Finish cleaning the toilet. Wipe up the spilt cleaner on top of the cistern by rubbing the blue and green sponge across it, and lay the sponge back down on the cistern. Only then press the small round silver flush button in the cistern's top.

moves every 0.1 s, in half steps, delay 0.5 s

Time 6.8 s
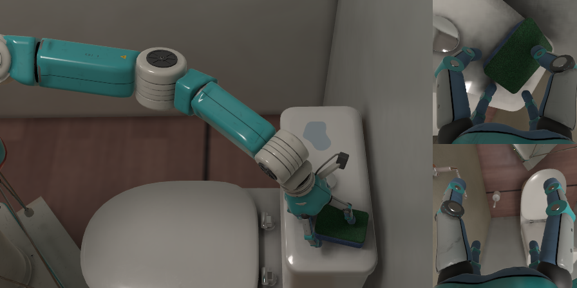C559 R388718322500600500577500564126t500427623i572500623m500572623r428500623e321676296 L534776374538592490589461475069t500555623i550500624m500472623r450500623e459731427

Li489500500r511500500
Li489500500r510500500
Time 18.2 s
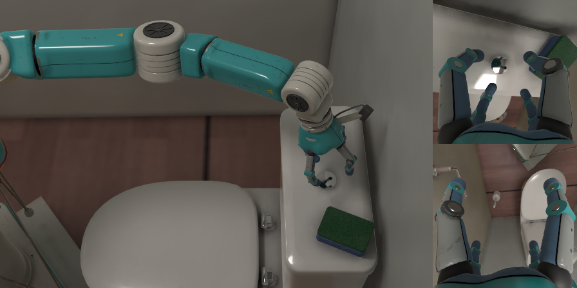C559 R388718322500600500577500564126t500427623i572500623m500572623r428500623e322676296 L538764398524596488579474445051t500538627i545500626m500473625r455500626e460722436

Lt500503502i492500492m500509492r512500491
Lt500510506i493500478m500510478r506500478
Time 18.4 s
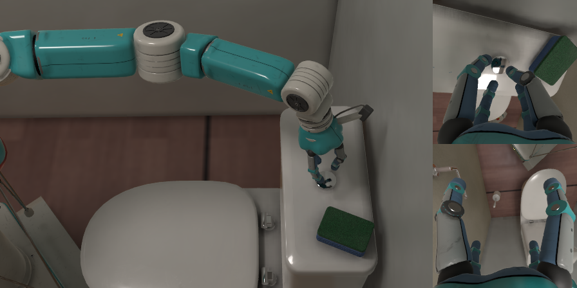C559 R388718322500600500577500564126t500427623i572500623m500572623r428500623e322676296 L538764398524596488579474445014t500502624i530500631m500475630r469500631e460722436

Lt500516508i498500465m500504465r501500465
Lt500515507i507500469m500502467r491500469
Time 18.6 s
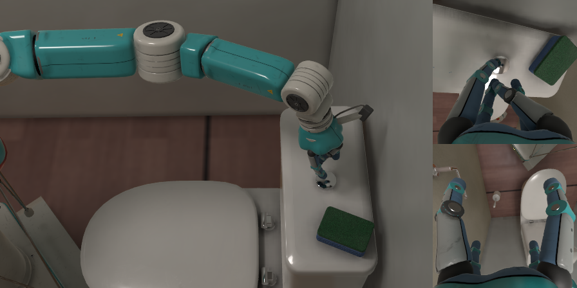C559 R388718322500600500577500564126t500427623i572500623m500572623r428500623e322676296 L538764398524596488579474445000t500482615i523500631m500478631r478500631e460722436

Lt500515506m500504475
Lt500506502i506500492m500498488
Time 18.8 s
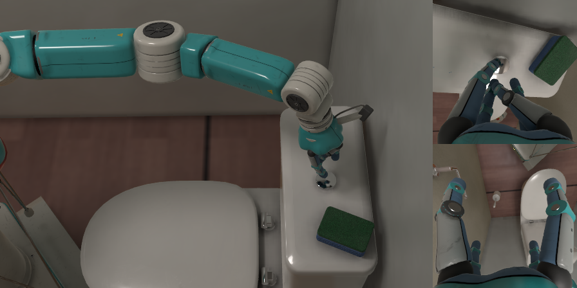C559 R388718322500600500577500564126t500427623i572500623m500572623r428500623e322676296 L538764398524596488579474445000t500482615i522500631m500477631r479500631e460722436

Lt500503501
Li501500499r499500499
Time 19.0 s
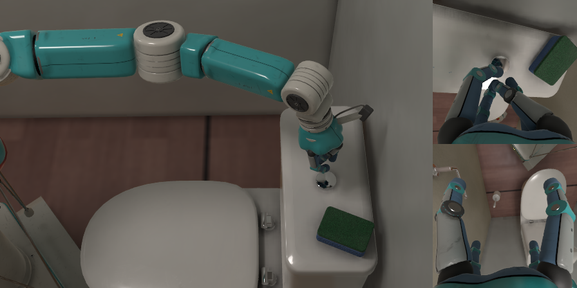C559 R388718322500600500577500564126t500427623i572500623m500572623r428500623e322676296 L538764398524596488579474445000t500484616i512500623m500480626r490500623e460722436

L499508502
L500528500
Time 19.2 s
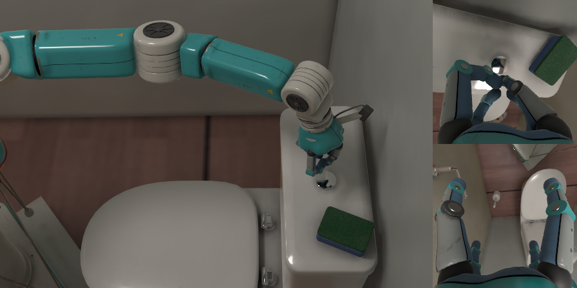C559 R388718322500600500577500564126t500427623i572500623m500572623r428500623e322676296 L538764398524596488579474445000t500496622i515500596m500483598r485500596e460722436

L500542500
L500550500
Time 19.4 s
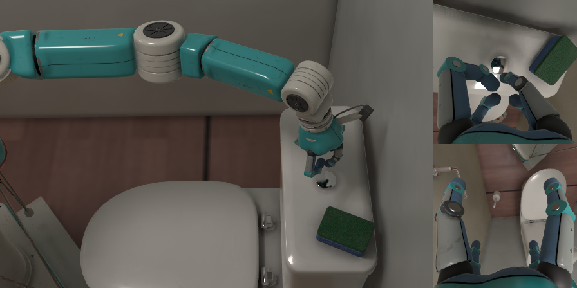C559 R388718322500600500577500564126t500427623i572500623m500572623r428500623e322676296 L538764398524596488579474445004t500499623i519500592m500482593r482500592e460722436

L498544499
L497534501
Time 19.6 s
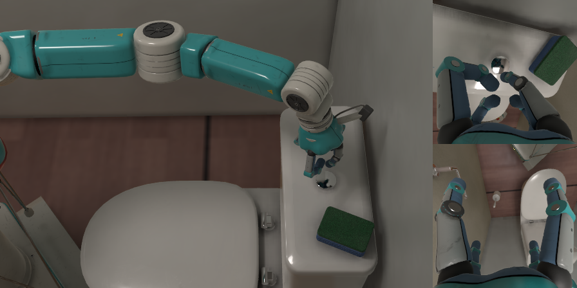C559 R388718322500600500577500564126t500427623i572500623m500572623r428500623e322676296 L538764398524596488579474445005t500500623i519500592m500481592r481500592e460722436

L499524502
L499520502
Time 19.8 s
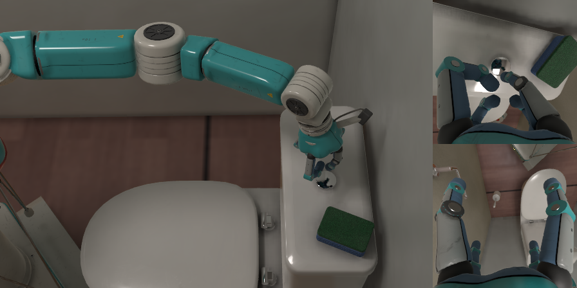C559 R388718322500600500577500564126t500427623i572500623m500572623r428500623e322676296 L538768398524596488579474445006t500500623i519500591m500481591r481500591e460723436

L499518502
L497520501
